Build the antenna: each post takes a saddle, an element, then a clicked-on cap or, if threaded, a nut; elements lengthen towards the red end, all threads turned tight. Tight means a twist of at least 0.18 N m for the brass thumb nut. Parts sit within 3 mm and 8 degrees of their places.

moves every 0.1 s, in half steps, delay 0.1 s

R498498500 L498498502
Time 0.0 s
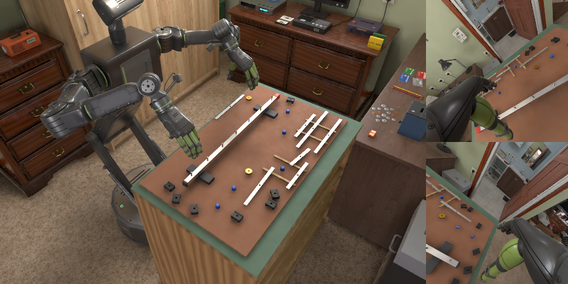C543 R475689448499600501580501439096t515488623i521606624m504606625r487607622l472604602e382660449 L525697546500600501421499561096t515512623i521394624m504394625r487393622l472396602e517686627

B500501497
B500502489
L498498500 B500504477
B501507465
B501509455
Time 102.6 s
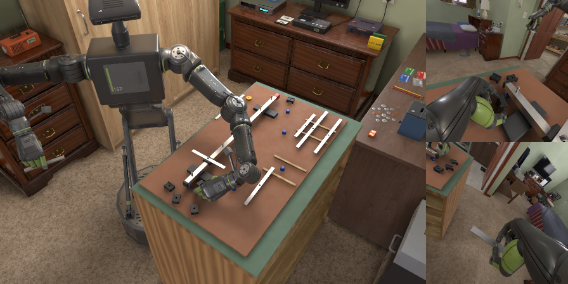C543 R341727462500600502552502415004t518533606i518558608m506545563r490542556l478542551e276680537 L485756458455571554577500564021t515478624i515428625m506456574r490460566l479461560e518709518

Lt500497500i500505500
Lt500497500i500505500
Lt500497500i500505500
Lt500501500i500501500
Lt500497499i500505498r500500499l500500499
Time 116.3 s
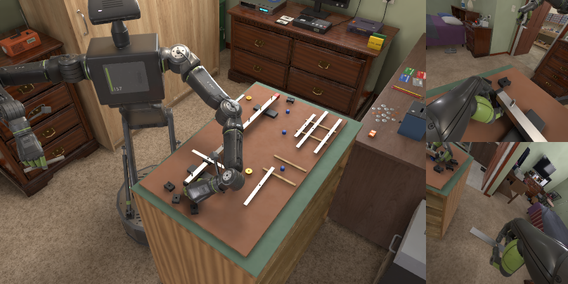C543 R341727462500600502552502415004t517533606i518558608m506545563r490543555l478542551e276680537 L473758460465569563585495553004t515466624i515438626m506457571r490460562l479460556e513710513

Lm500500497r500500497l500500498
hold
Lm500500497r500499497l500500498
L507500503
L510500500m500500497r500499498l500499498
L516498497
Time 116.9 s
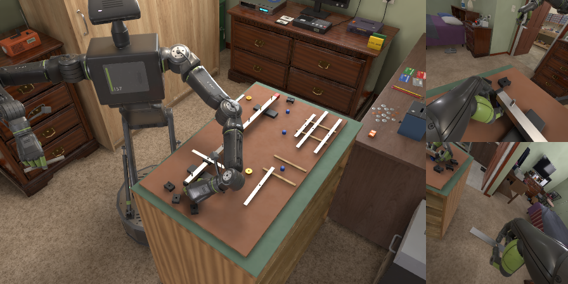C543 R341727462500600502552502415004t517533606i518558608m506545563r490543555l478542551e276680537 L474758460465569563585495553004t515466624i515437626m506456566r490459558l479460553e512710513

L521494494m500499498r499499498l500499498
L525490493
L526486495
L520478496i502511497m500499499r500498499l500499500
L512474498t500495499i501508498r500499500
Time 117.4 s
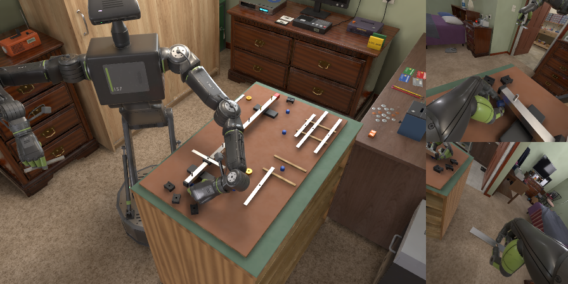C543 R341727462500600502552502415004t517533606i518558608m506545563r490543555l478542551e276680537 L479756459465569563585495553005t515466624i515438626m506456563r490458556l478459551e511708511

L507466495t500496499i501506499m500500502r500500502l501500502
L507460493495498497500m500501503r500501503l501501502
L510458490488492490500m500501504r500501503l501501502
L512460490479484484500l500501502
L513464492471480477500
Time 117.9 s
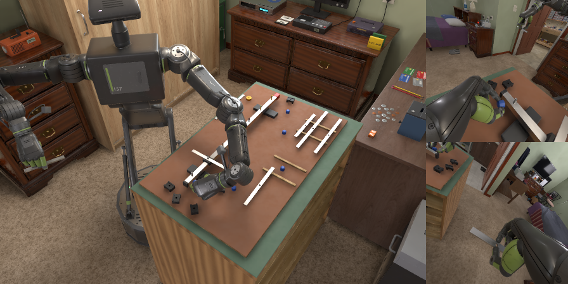C543 R341727462500600502552502415004t517533606i518558608m506545563r490543555l478542551e276680537 L481747456466575557582494557005t515467625i516438626m506456566r490458559l479459553e518703515

L513468492468476471500
L512470490468474469500e550468552
L510472490470476467500
L508478490471476465500
L508486490473476464500
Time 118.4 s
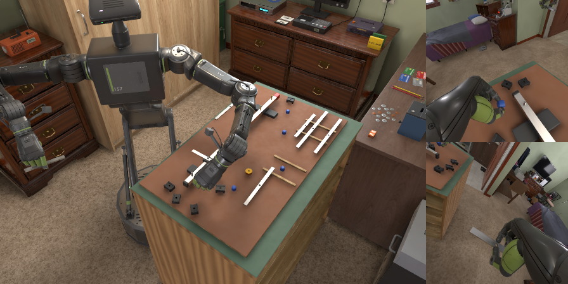C543 R341727462500600502552502415004t517533606i518558608m506545563r490543555l478542551e276680537 L485740452482595527565491575005t515467625i516439626m506456567r490459559l478460554e530695528

L509492492475476464500
L509496492477474464500
L508496490479474461500
L508498490480476459500
L508506488482476457500
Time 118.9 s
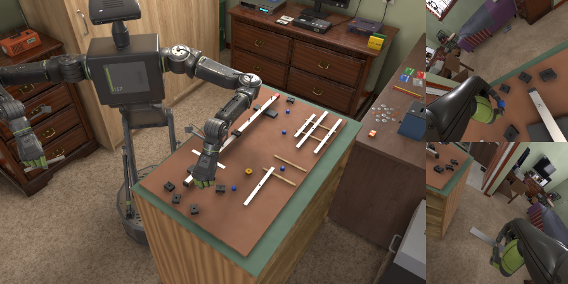C543 R341727462500600502552502415004t517533606i518558608m506545563r490543555l478542551e276680537 L488739448514599504542490590005t515467625i516439626m506456567r490459559l478460554e532692530

L508514488484474456500
L508518486486474456500
L507522484488474455500t501493498i501506498
L507524484490474455500i501507498l501500499
L508526486492476457500t501492498i501508498m500500499r500499499
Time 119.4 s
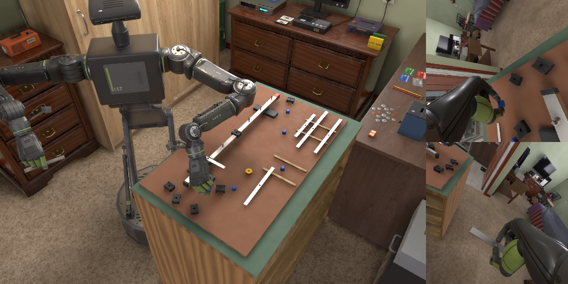C543 R341727462500600502552502415004t517533606i518558608m506545563r490543555l478542551e276680537 L492744443553585500515491598005t515467624i516439626m506456567r490459559l478460554e524695519

L507530493496484468500t501491497i501509497m500500498r500499498l500499498
L504534499498490480500t501492498m500500497l500499498e473512476
L503530504500496490500t501495498i501505498m500500499l500499499
L501522504t501496499m500500501r500500501l501500501
L501512506t501495499m500500502r500501502l501501502
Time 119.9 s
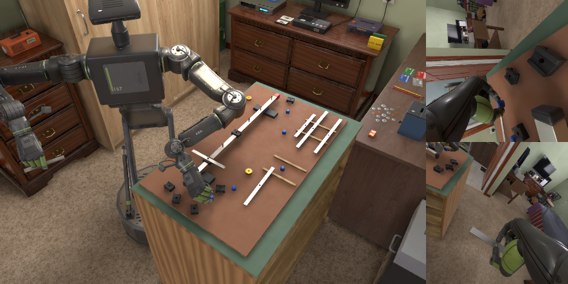C543 R341727462500600502552502415004t517533606i518558608m506545563r490543555l478542551e276680537 L494751442570571505502491600005t515467624i516439626m506456565r490458558l478459552e517699513

Li500505499m500500502
L502498502
hold
hold
hold
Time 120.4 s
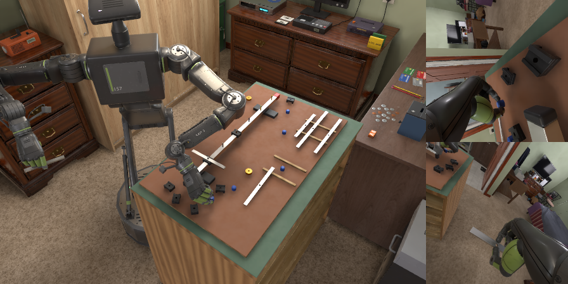C543 R341727462500600502552502415004t517533606i518558608m506545563r490543555l478542551e276680537 L494753442570572505502491600005t515467624i515438626m507456567r490459560l479460554e517700513

L502500502
L502504502
L500510502
L500514502
L500516502
L501514504
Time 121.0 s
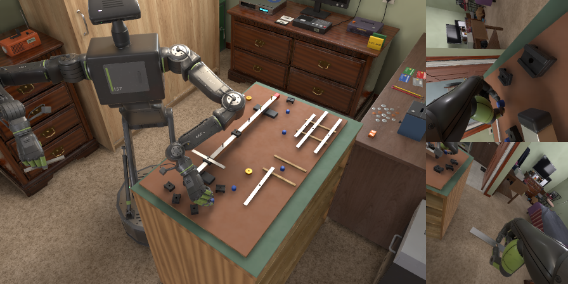C543 R341727462500600502552502415004t517533606i518558608m506545563r490543555l478542551e276680537 L494756442570572505502491600005t515467624i515438626m507456567r490459560l479460554e517701513

L501510504
L502506502
hold
L500500502
hold
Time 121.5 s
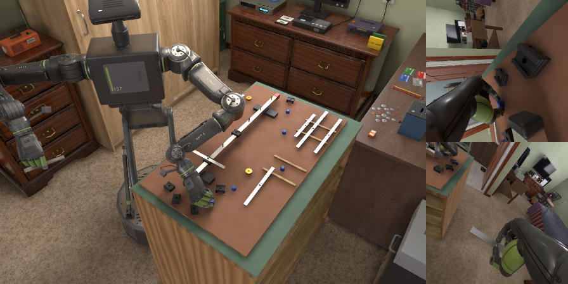C543 R341727462500600502552502415004t517533606i518558608m506545563r490543555l478542551e276680537 L494758442570572505502491600005t515467624i515438626m507456567r490459560l479460554e516702513

hold
Lt500496499i501504499m500500501r500500501
Lt500499500i500501500r500500501
Lt500501500i500499500m500500499r500500499
Lt500503500i499497500m500500499r500500499
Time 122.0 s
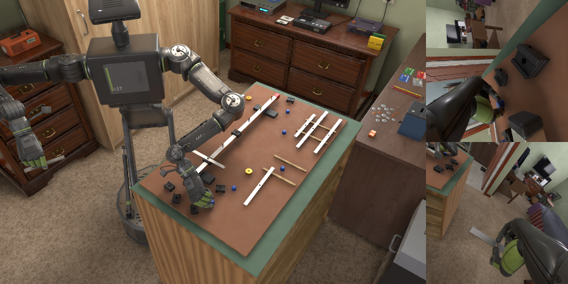C543 R341727462500600502552502415004t517533606i518558608m506545563r490543555l478542551e276680537 L494758442570572505502491600007t515468625i515437626m507456567r490459560l479460554e516702513

Lt500505500i499495500
Lt501508500i500493500m500500502r500500502l500500502
Lt500506500r500502503
Lt500503500i500498500m500500502r500502503
Lm500500502r500501503l500500502
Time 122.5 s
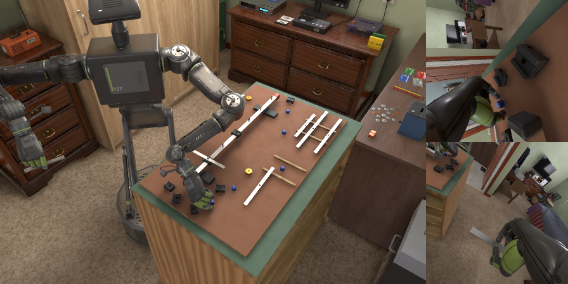C543 R341727462500600502552502415004t517533606i518558608m506545563r490543555l478542551e276680537 L494758442570572505502491600018t515476625i515430626m507456569r490460564l478460557e516702513

Lm500500502
L502496502m500500502r500500502l500500502
L502490502m500500502r500500502
L500482502m500500502
L500470502m499500502r500499501l500501501
L503458504500498502500m499500502
L508452511500496510500m500500502
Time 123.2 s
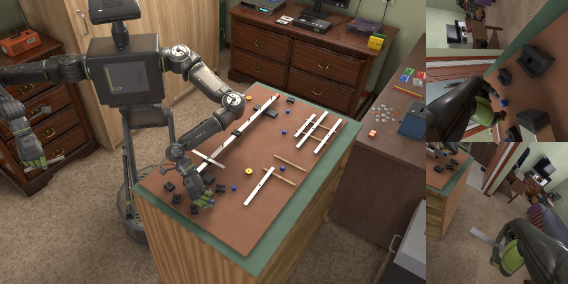C543 R341727462500600502552502415004t517533606i518558608m506545563r490543555l478542551e276680537 L493754442570572505502491600018t515476625i515430626m506456572r490460566l478460559e517701513

L513452518498496523500
L523456524497492537500l501500500
L530456531496488547500e554474559
L533458537493486552500e556472571
L531458537492486554500
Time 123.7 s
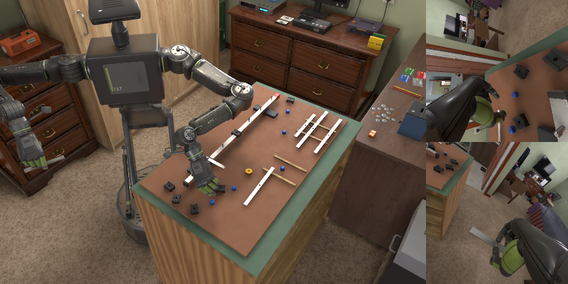C543 R341727462500600502552502415004t517533606i518558608m506545563r490543555l478542551e276680537 L498742448544589507496494600018t515476625i515430626m507457574r490460566l479461559e530693527

L531460537489484553500
L530466533489484549500
L523474526490488536500
L513482518494492521500
L506492509496498511500
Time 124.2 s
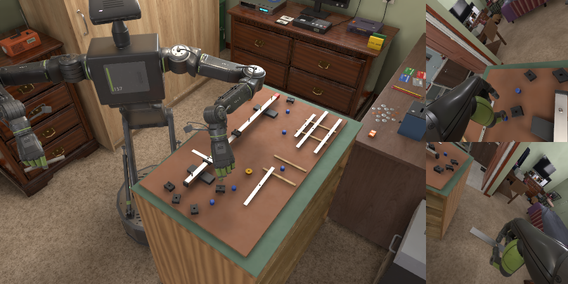C543 R341727462500600502552502415004t517533606i518558608m506545563r490543555l478542551e276680537 L503734456505600501485499599018t515476625i515430626m507457574r490460566l479461559e538690544

hold
L500498502500500500500
hold
hold
Lt500504501i500495501m499500505
Lt500514501i502483501m499496521
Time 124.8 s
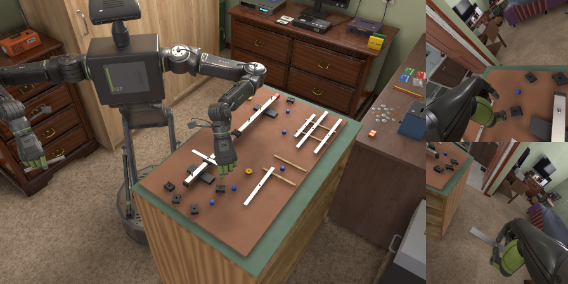C543 R341727462500600502552502415004t517533606i518558608m506545563r490543555l478542551e276680537 L503733457500600500484500599018t515476625i515430626m506457574r490460566l479461559e539689547

Lt500527500i505473500m498475542
Lt500530498i507475498m499451544
Lt500522497i506482497m500442527
Li504490497m502464507
Lt500504499i502495499m502482500
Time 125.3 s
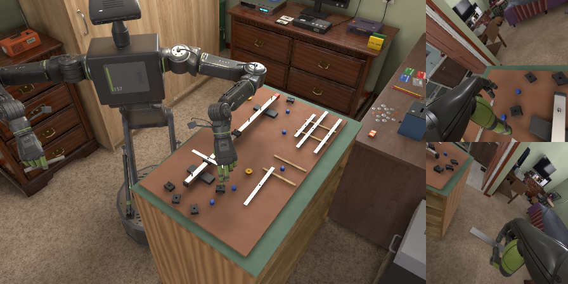C543 R341727462500600502552502415004t517533606i518558608m506545563r490543555l478542551e276680537 L504733457500600500484500599095t515510624i522397625m505403626r490460566l479461559e539689547

hold
Lt500496501i500503501m500503500
L498500502500502500500t500488501i500515501m500511499
L498504502500506500500t500486501m500511500
L500506502500508500500t500487500i500511500m500512500
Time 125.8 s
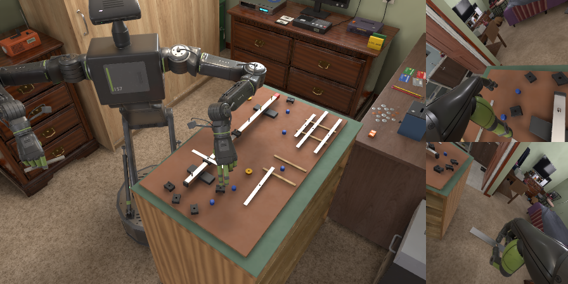C543 R341727462500600502552502415004t517533606i518558608m506545563r490543555l478542551e276680537 L503733457500600500485500599085t515504624i523405626m506402625r490460566l479461559e539689547

L500506502500508500500t500488500i500512500m500512500
L499512504500510500500t500488500i500512500m500512500
L499518504500514500500t500494500i500504500m500505500
L501522504500516500500t500496500i500503500m500505500
L501522504500516500500t500499500m500501500
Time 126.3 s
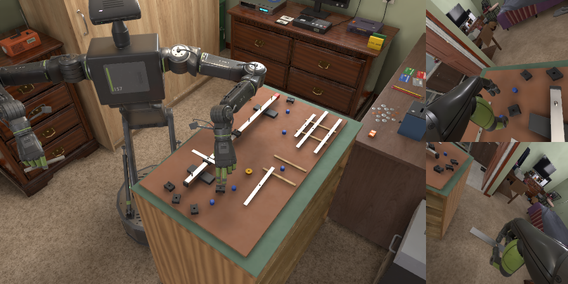C543 R341727462500600502552502415004t517533606i518558608m506545563r490543555l478542551e276680537 L503737457500600500496500600055t515488624i523418625m506417625r490460566l479461559e539690549

L499522504500514500500t500501500i500501500m500501500
L499522504500512500500t500498500i500501500m500502500
L498520502500510500500t500499500m500501500
L498522502500508500500t500497500i500502500m500502500
L498518502500506500500t500499500i500501500
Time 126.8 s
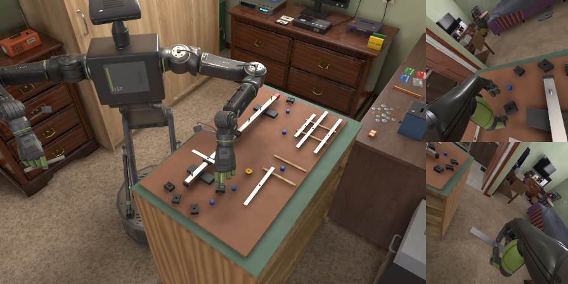C543 R341727462500600502552502415004t517533606i518558608m506545563r490543555l478542551e276680537 L503744458500600501508499600051t515486624i523421626m506420625r490460566l479461559e539691550

L498510502
L498506502
L500508502
hold
L500500502
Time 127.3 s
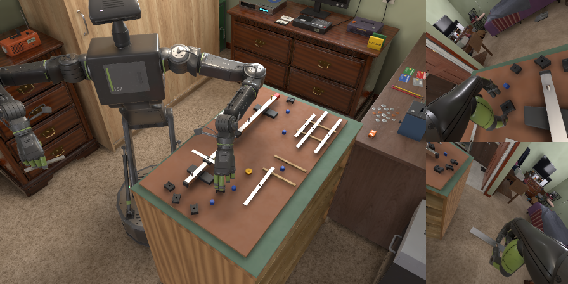C543 R341727462500600502552502415004t517533606i518558608m506545563r490543555l478542551e276680537 L503747458500600501510499599049t515485624i523421626m506421625r490460566l479461559e539692549

hold
hold
L500512502t500495500i500505500m500505500
L500526502
L498532502i500505500m500505500
L500530502t500496500i500505500m500505500
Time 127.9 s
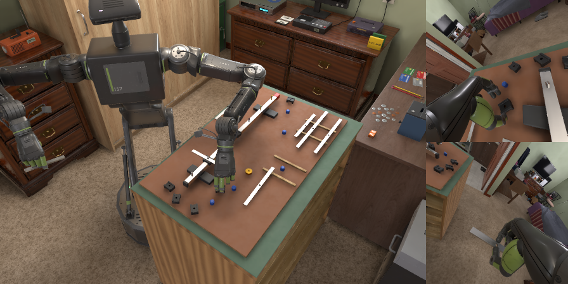C543 R341727462500600502552502415004t517533606i518558608m506545563r490543555l478542551e276680537 L503750458500600501510499599042t515482624i523425626m506425625r490460566l479461559e539693549

L500524502t500496500i500505500m500505500
L500516502t500496500i500506500m500505500
L500508502t500496500i500506500m500505500
L500502502t500496500i500506500m500505500
Lt500495500i500506500m500505500
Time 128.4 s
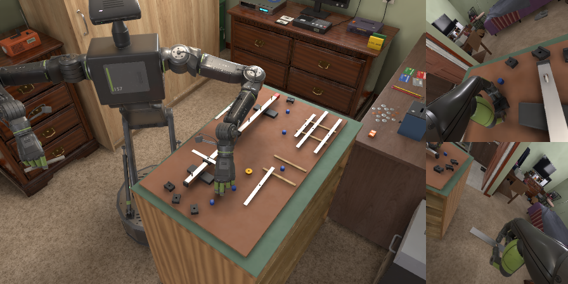C543 R341727462500600502552502415004t517533606i518558608m506545563r490543555l478542551e276680537 L503756458500600501510499599028t515476625i523434626m506433625r490460566l479461559e538695549

L498500502500498500500t499500500i500501500m500505500
L498498502t500495499i500503499m500502499
L500496502500502500500t501486497i499507498m500505498r500500497l500500498
L500490502t502479494i499510497m500507496
L498480502500502500500t502479494m500508496r500500497l501500497
